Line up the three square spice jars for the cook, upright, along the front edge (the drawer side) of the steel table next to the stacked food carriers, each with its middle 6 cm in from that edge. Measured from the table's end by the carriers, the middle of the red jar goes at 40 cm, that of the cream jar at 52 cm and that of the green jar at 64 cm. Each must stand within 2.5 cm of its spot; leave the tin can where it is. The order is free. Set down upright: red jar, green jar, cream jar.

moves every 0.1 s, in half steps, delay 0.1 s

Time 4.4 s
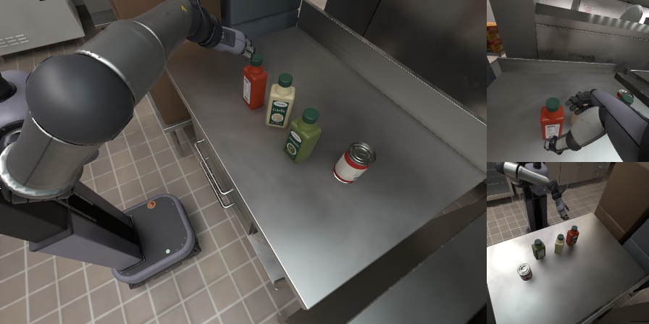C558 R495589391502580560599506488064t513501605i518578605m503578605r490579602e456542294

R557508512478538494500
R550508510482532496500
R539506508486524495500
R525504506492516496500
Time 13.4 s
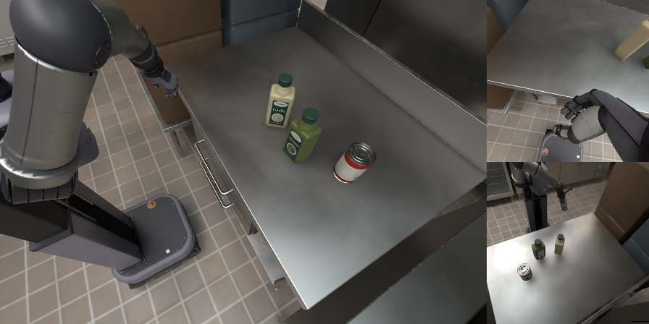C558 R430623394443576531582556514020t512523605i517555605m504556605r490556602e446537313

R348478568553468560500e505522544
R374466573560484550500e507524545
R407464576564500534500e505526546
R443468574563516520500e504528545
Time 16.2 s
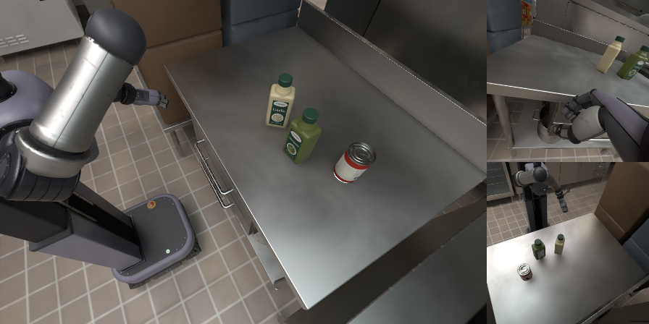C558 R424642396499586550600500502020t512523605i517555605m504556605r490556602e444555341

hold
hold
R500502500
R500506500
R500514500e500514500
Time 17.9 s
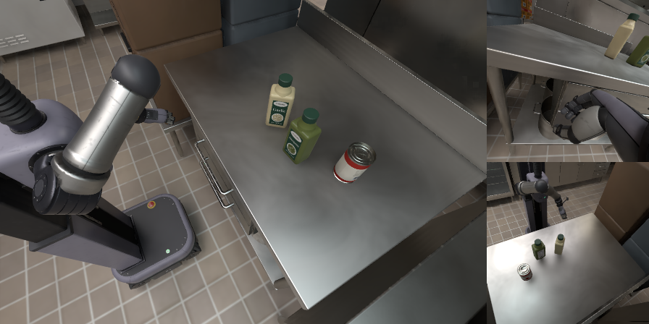C558 R424665396499586550600500502020t512523605i517555605m504556605r490556602e444576343

R500550500e500552500
R500550500e500550500
R500548500e500550500
R500548500e500550500
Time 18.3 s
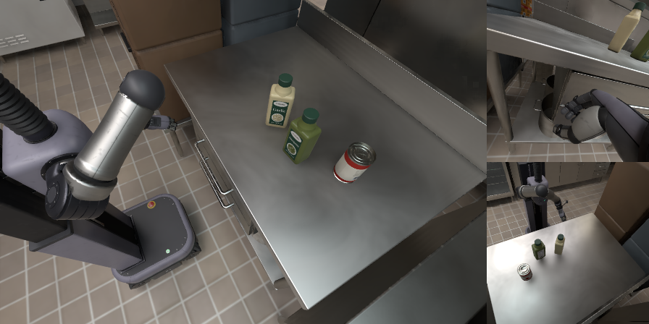C558 R424673396499586550600500502020t512523605i517555605m504556605r490556602e444584342

R498548501e500550500
R498550501e500550500
R499550498e500552500
R499550498e500552500
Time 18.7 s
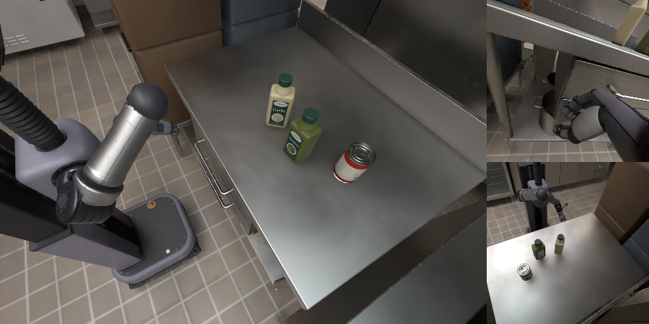C558 R424682396499586550600500502020t512523605i517555605m504556605r490556602e444595343

R500550500e500552500
R500552500e498552501
R500552500e498552501
R500548500e499550498
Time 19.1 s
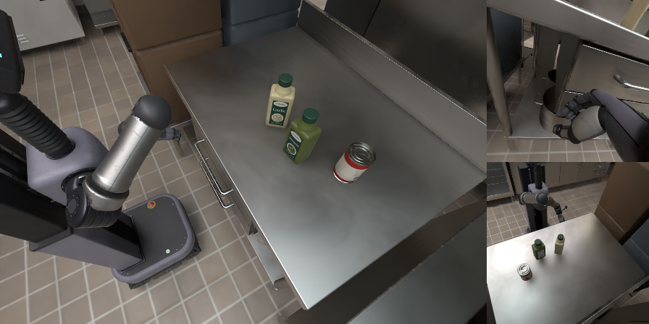C558 R424690396499586550600500502020t512523605i517555605m504556605r490556602e444601343

R500550500e500552500
R500548500e499550498
R500552500e498554501
R498552501e498554501
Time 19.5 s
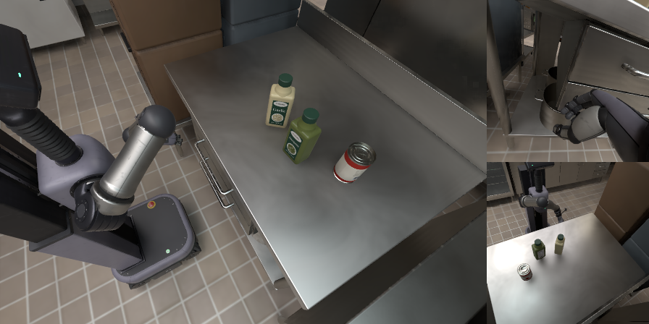C558 R424699396499586550600500502020t512523605i517555605m504556605r490556602e444611342

R497552500e500554500
R499554498e500556500
R499554498e500554500
R500552500e500552500
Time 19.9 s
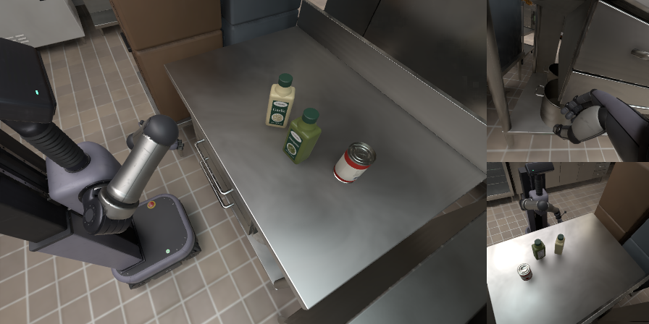C558 R424708396499586550600500502020t512523605i517555605m504556605r490556602e444620342

R500552500e500552500
R500552500e500554500
R500554500e500554500
R500552500e500554500
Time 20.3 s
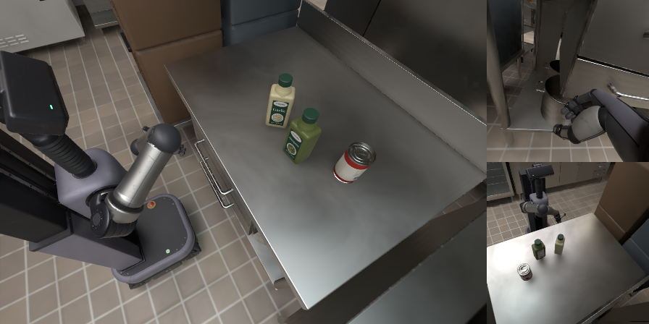C558 R424717396499586550600500502020t512523605i517555605m504556605r490556602e444629343

R500550500e500552500
R500548500e500550500
R500548500e500550500
R498548501e500550500
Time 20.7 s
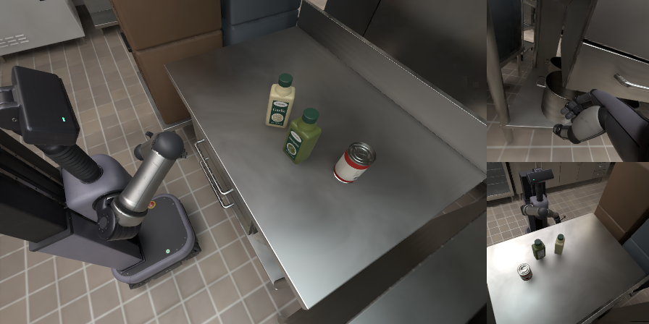C558 R424724396499586550600500502020t512523605i517555605m504556605r490556602e444635342

R498550501e500552500
R500552500e500552500
R500552500e500552500
R500550500e499550498
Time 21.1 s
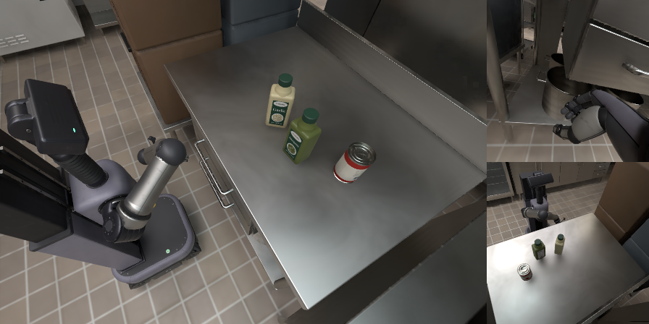C558 R424734396499586550600500502020t512523605i517555605m504556605r490556602e444646342

R499544498e501548494
R499536498e501544492
R500528500e501534494
R500520500e500524497
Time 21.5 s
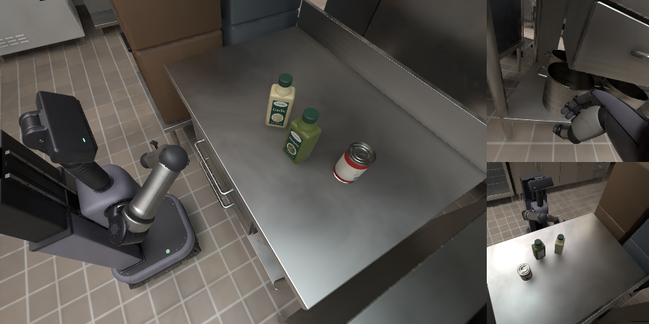C558 R424740396499586550600500502020t512523605i517555605m504556605r490556602e444653341

R500514500
hold
hold
hold
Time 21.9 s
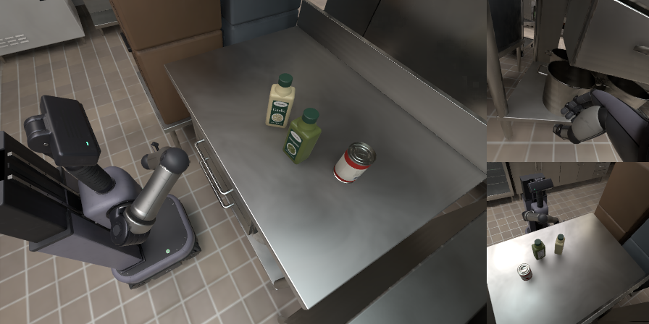C558 R424742396499586550600500502020t512523605i517555605m504556605r490556602e444655341

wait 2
R498502501
R498508501e500508500
R500516500e500518500
R500526500e500528500
R500534500e500536500
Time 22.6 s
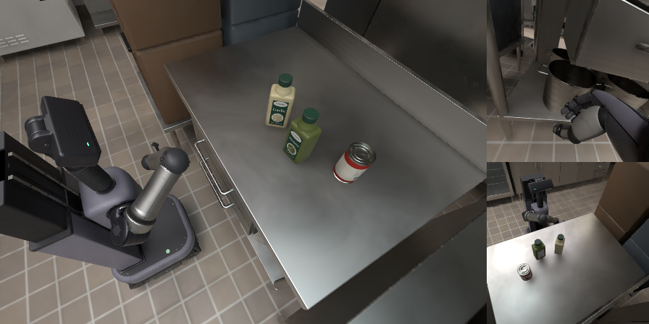C558 R424744396499586550600500502020t512523605i517555605m504556605r490556602e444657342

R500544500e498544501
R500554500e500552503
R500562500e498558507
R500558500e498556504
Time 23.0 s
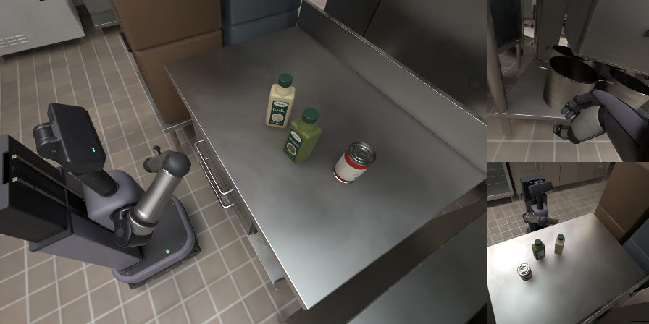C558 R424751396499586550600500502020t512523605i517555605m504556605r490556602e444665342

R500556500e500556503
R500552500e500554500
R500552500e500554500
R500554500e498554501
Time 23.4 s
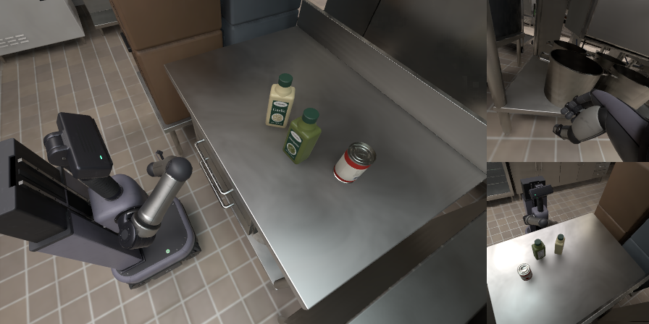C558 R424761396499586550600500502020t512523605i517555605m504556605r490556602e444674342

R500552500e500552500
R500550500e500552500
R499550498e500552500
R499550498e500552500
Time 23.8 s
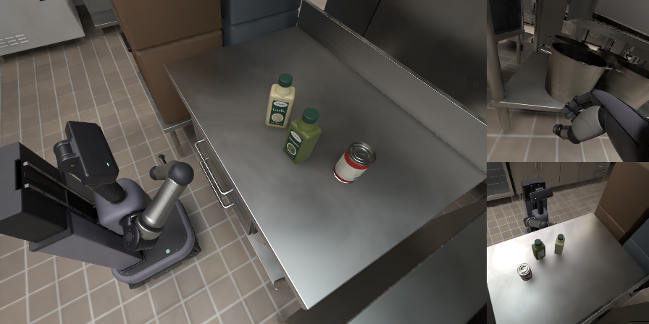C558 R424770396499586550600500502020t512523605i517555605m504556605r490556602e444683342

R500552500e500552500
R498550501e500552500
R498550501e500552500
R500550500e500552500
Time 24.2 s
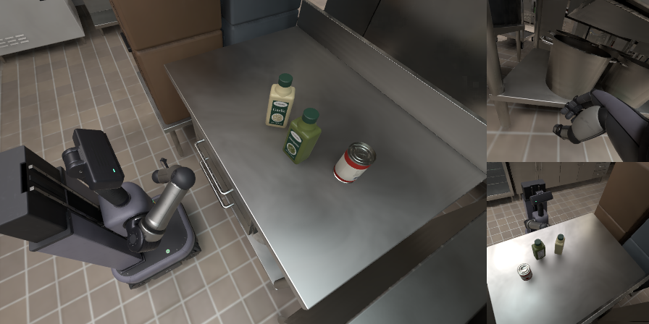C558 R424778396499586550600500502020t512523605i517555605m504556605r490556602e444691342

R500552500e500552500
R500552500e500552500
R500550500e500552500
R500550500e500550500
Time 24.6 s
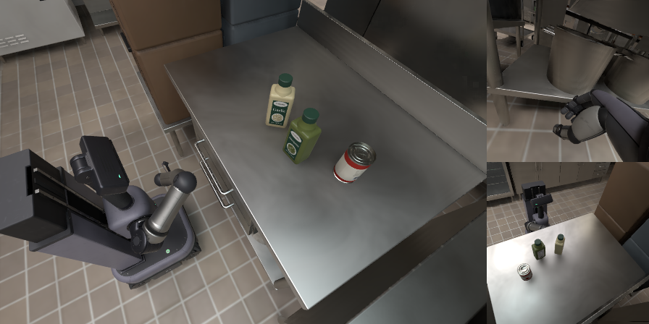C558 R424787396499586550600500502020t512523605i517555605m504556605r490556602e444700343

R500550500e500550500
R500550500e500550500
R500550500e500550500
R500548500e500550500
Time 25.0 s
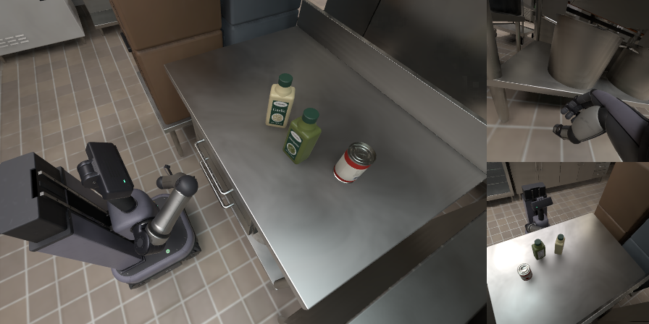C558 R424795396499586550600500502020t512523605i517555605m504556605r490556602e444708343

R500548500e500550500
R500546500e499548498
R500548500e499550498
R499552498e500554500
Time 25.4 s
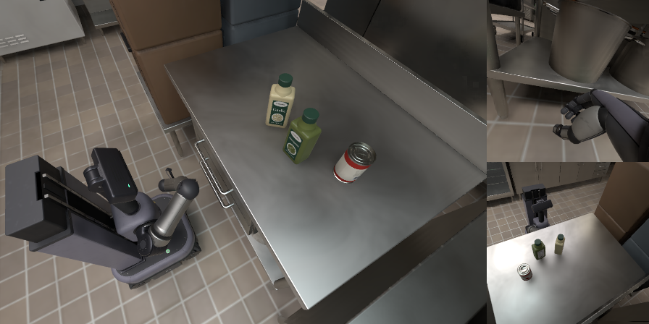C558 R424803396499586550600500502020t512523605i517555605m504556605r490556602e444716342

R499554498e500554500
R500554500e500556500
R500556500e498556501
R500552500e500554500
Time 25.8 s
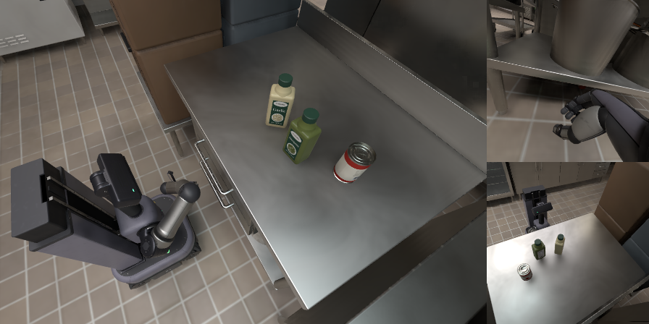C558 R424811396499586550600500502020t512523605i517555605m504556605r490556602e444723342

R500550500e500552500
R500550500e500552500
R500550500e500552500
R500544500e500548497
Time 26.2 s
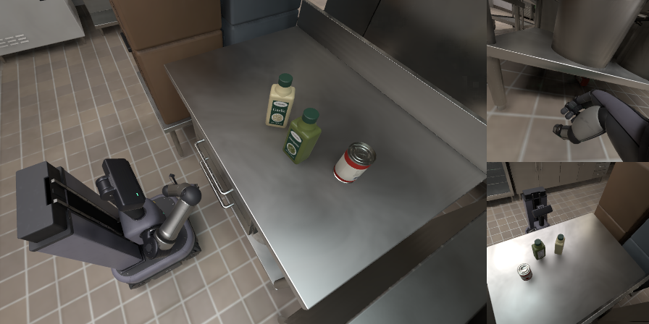C558 R424819396499586550600500502020t512523605i517555605m504556605r490556602e444732342

R500536500e501542494
R500526500e501532494
R500516500e500520497
hold
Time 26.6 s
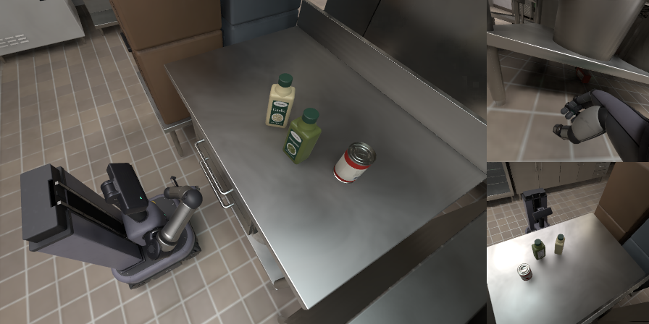C558 R424826396499586550600500502020t512523605i517555605m504556605r490556602e444739341

hold
hold
hold
R500506500e498506501
R500510500e498510501
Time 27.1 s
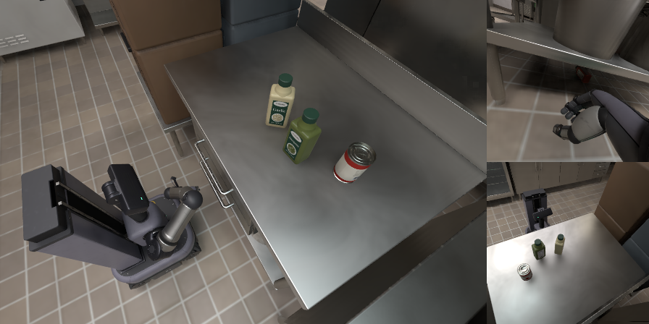C558 R424827396499586550600500502020t512523605i517555605m504556605r490556602e444740341

R500512500e500512500
R500506500
hold
hold
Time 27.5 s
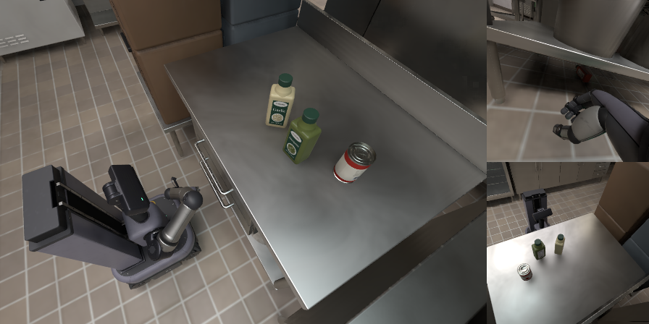C558 R424828396499586550600500502020t512523605i517555605m504556605r490556602e444741341

hold
R498500501
R496500505501498502500e507508500
R494500515504494505500e520520497
R493498523506492508500e538536494
R493496533511488512500e553552487
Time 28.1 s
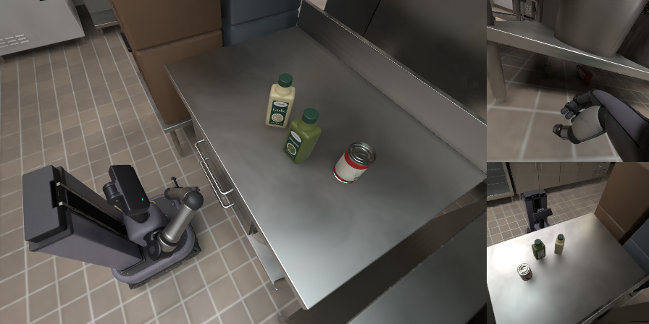C558 R423828398497586551600501504020t512523605i517555605m504556605r490556602e447744341

R499494541515488514500e567572482
R509496546518488514500e575592473
R525500546521492514500e578608464
R543510543521498511500e578626454
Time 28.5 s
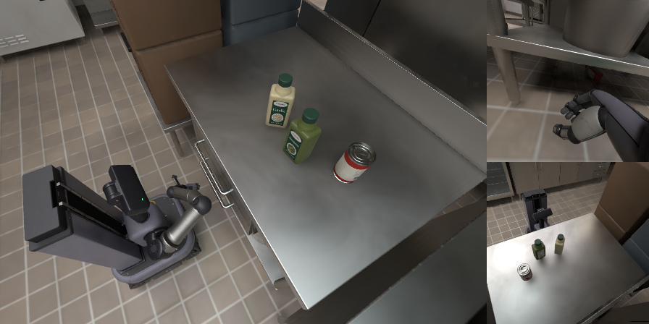C558 R422828404488582556599507510020t512523605i517555605m504556605r490556602e455753339

R563520533520504507500e567638446
R580536520517510502500e558648434
R592550503513514498500e543650425
R599566485507518492500e526644422
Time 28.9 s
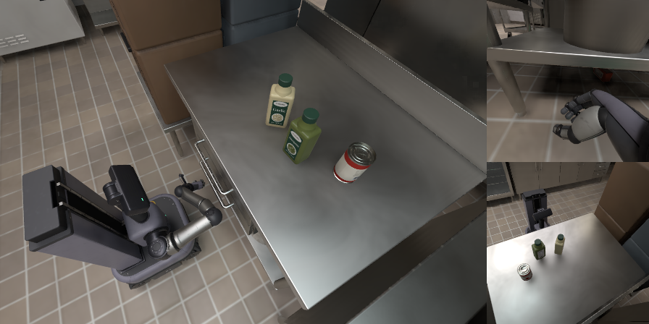C558 R433831410485574566599511510020t512523605i517555605m504556605r490556602e469780327

R599576468502522489500e514632419
R592580455498522487500e502614423
R578576451493520488500e496596428
R563568450492516489500e492576436
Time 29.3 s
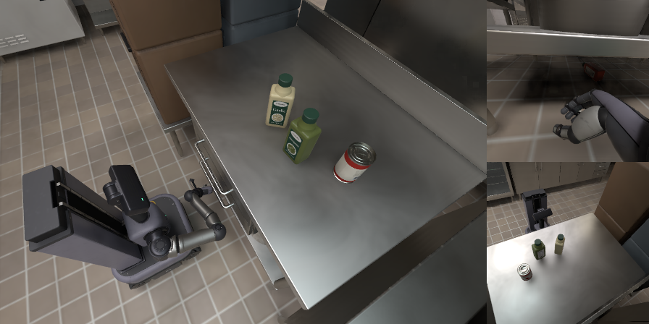C558 R449843405496574567600506499020t512523605i517555605m504556605r490556602e470800314

R546554458493512490500e489556453
R530536470495508494500e491536469
R515520484
R505508494499502498500
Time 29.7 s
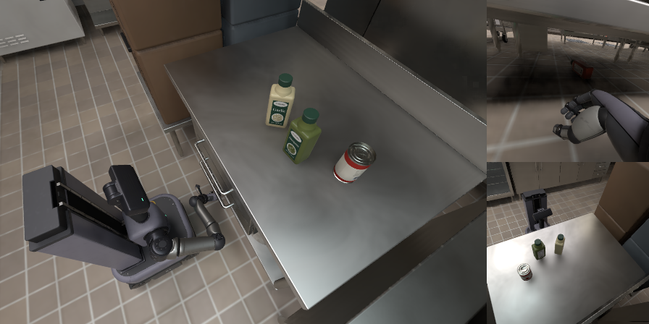C558 R456851399504576565600501493020t512523605i517555605m504556605r490556602e469807308

hold
hold
hold
R510500490502502499500t500492500i500508500m500508500r500508500
R525502476503506498500t500483500i500517500m500516500r500512501
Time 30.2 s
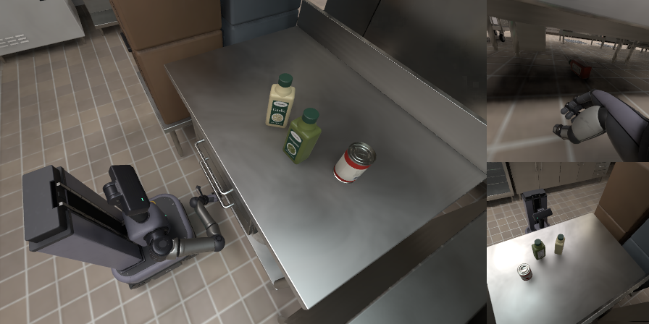C558 R457852398505577564600500492020t512523605i517556605m504556605r490556602e469808307

R547506457508510497500t500476500i500523500m500523500r500519501
R565510440512514496500t500474499i500525500m500523501r500525500
R585514430515518494500t500480498m500519499e506498415
R596516427517522492500m500511499r500512499e502498413
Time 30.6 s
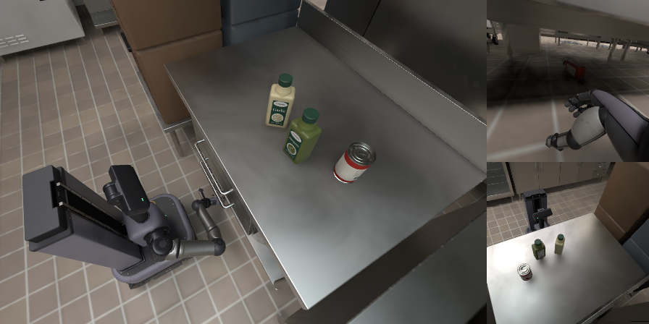C558 R465853391510573567599499486073t512496605i518583605m504582606r490581603e470807297

R602516430518524491500i500504499r500506499e497500420
R607516436520526493500m500502500
R610518444520526493500
R615518453521526491500
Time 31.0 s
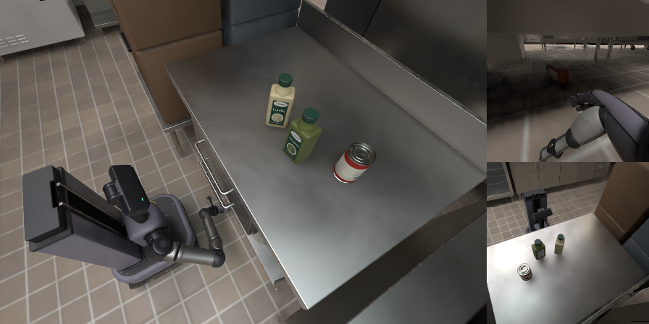C558 R482856380523565572596497473080t512489603i518589604m504589605r490589602e470806285

R618518463521526491500
R621518474521526491500
R623518487521526491500e495516514
R623516500520526490500e495522534
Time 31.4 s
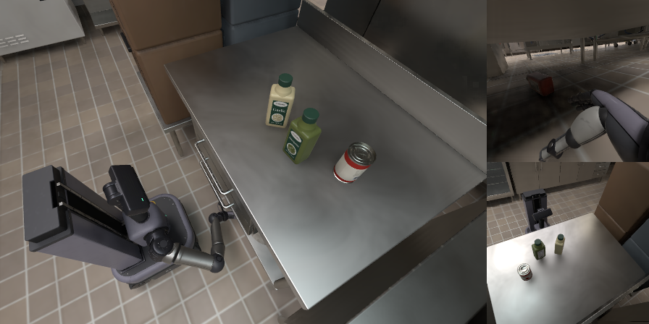C558 R500858374535556575592497460080t512489603i518589604m504590605r490590602e469807283

R620514516518526491500e496524554
R619512531520526493500e494524572
R609508545518524494500e491522590
R598504553515520494500
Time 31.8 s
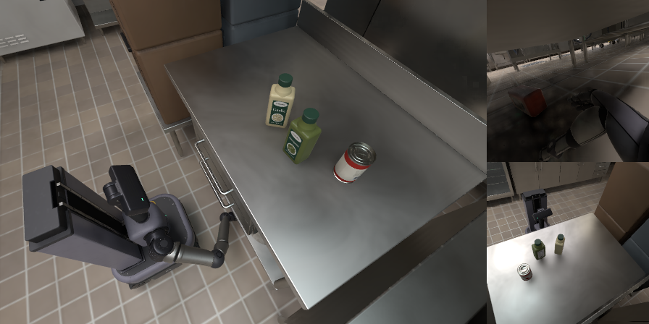C558 R521861375548546575585497447080t512489603i518589604m504590605r490590602e469810290

R576500550511516494500
R553498540508512497500e490498580
R529496525e496494551
R514496515e499492528
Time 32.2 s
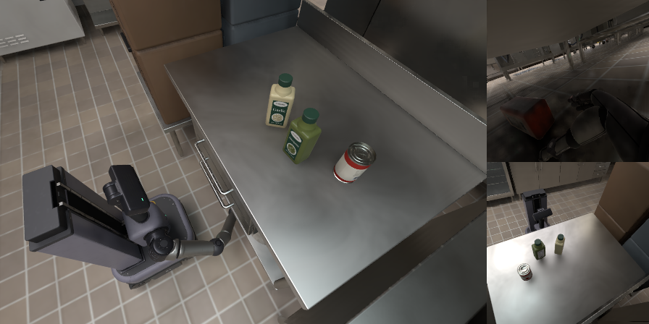C558 R535862383557539573579499439080t512489603i518589604m504590605r490590602e467812305

hold
hold
hold
hold
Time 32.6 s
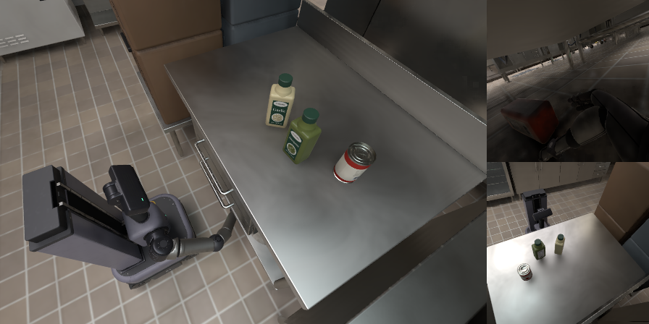C558 R537861384558538572578500437080t512489603i518589604m504590605r490590602e467811308

R506496508
R513492518
R522490526500498500500
R526490531498496501500
R529490531
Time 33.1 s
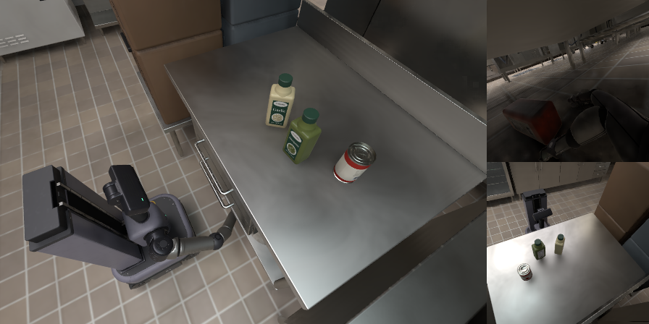C558 R539861387558538572578500438080t512489603i518589604m504590605r490590602e466811313

R527490532
R526492531498498501500
R523494527
R521496521498498501500
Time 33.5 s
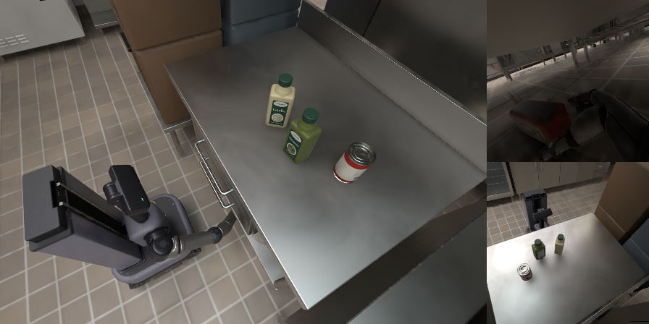C558 R543860392556539573579500439080t512489603i518589604m504590605r490590602e464810319

R516496518
R512498513
R510498510
hold
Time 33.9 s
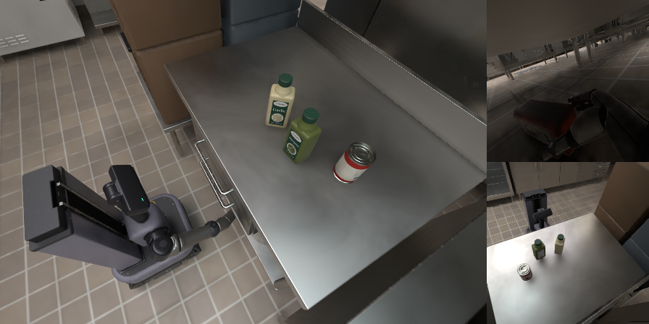C558 R546859395555540573580500440080t512489603i518589604m504590605r490590602e460810327

hold
hold
R500498500
hold
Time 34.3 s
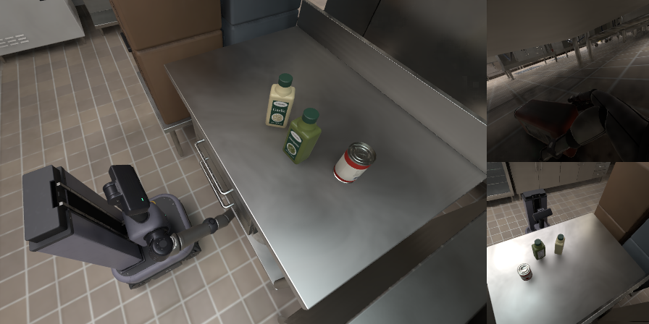C558 R547860396555540573580500440080t512489603i518589604m504590605r490590602e457810331

R500498500499498498500
hold
hold
R500496500500500500500
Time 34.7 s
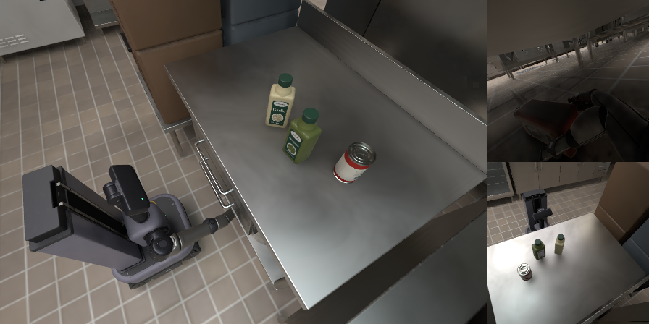C558 R547860396555540573580499440080t512489603i518589604m504590605r490590602e457810331

hold
hold
hold
Rt500508501i500488501m500492500r500491500
Rt500512501i500484501m500488500r500488500
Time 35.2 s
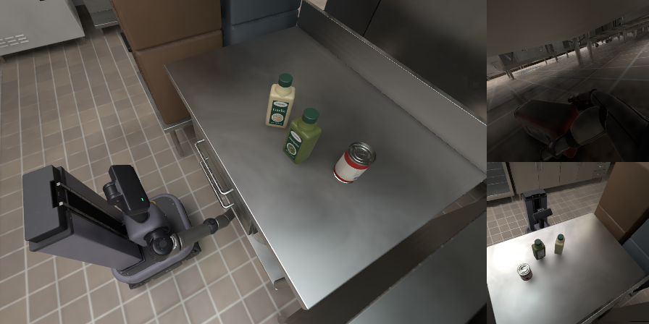C558 R547859396555540573580500440080t512489603i518589604m504590605r490590602e458810330

Rt500515501i500486501m500488500r500488500
Rt500513500i500489500m500488500r500488500
Rt500508500i500499500r500493500
Rt501507501i500495500m499500500
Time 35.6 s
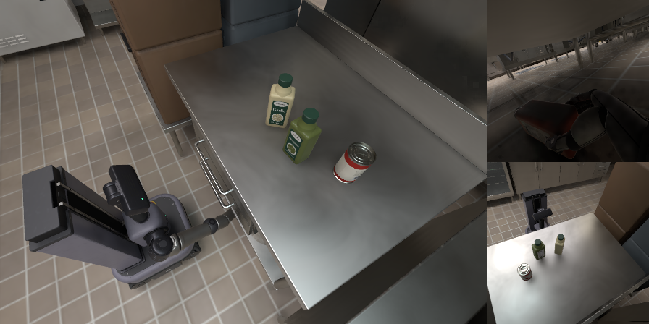C558 R547859396555540573580500440058t512504604i518574605m504576605r490576602e458810330

Rt501522498i500486499m500498499
Rt503537493i499477498m500493499r500494500
R499498498t503538491i499475497m500491499
R498498497t503540488i500471495m500487498r500493500
R494500492
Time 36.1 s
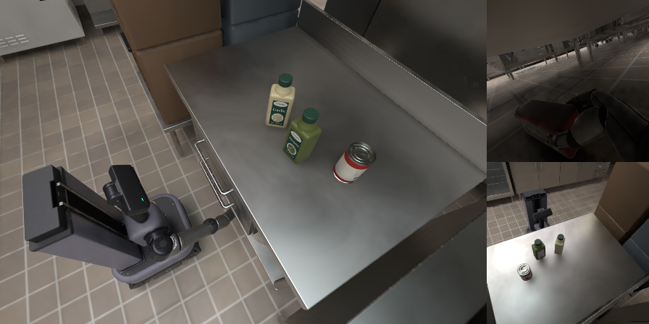C558 R547859396555540573580499440053t513508605i517574605m503574605r489572602e458810330

R489500488
R483498481
R475498474t502537490i499473495m500488498
R469498469t502533492i499476497m500490499r500494499
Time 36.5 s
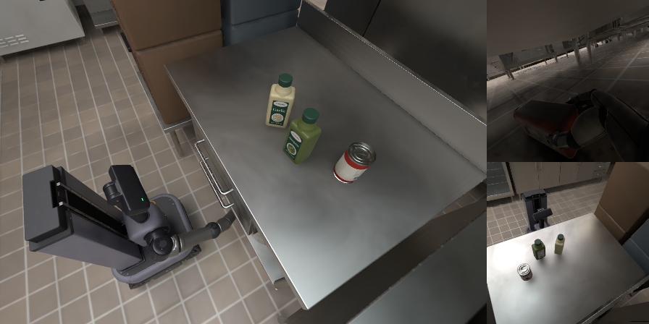C558 R544859393555540573580499440052t513508605i518574605m503573605r490572602e463810322

R466498465t501529494i499478497m500491499
R469498469t501526495i499480498m500492499r500495500
R476498475t501525496m500493499
R484498485t501524496i499481498
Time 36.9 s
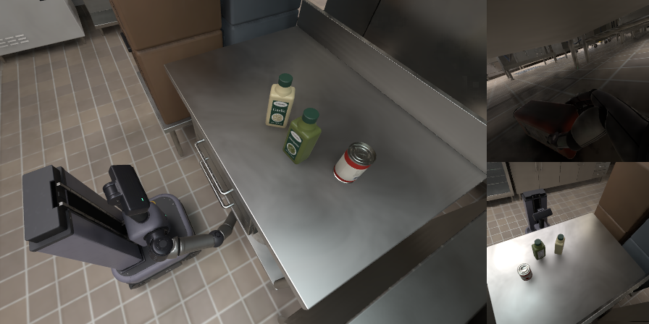C558 R539859388555540573580499440053t513508604i518573605m503573605r490572602e467809312

R491498492t501526496i499480498
Rt501528495i499479497m500492499
Rt502531494i500477497m500491499
Rt502534493i500476497r500495499
hold
R498498497t502533493i499477497r500494499
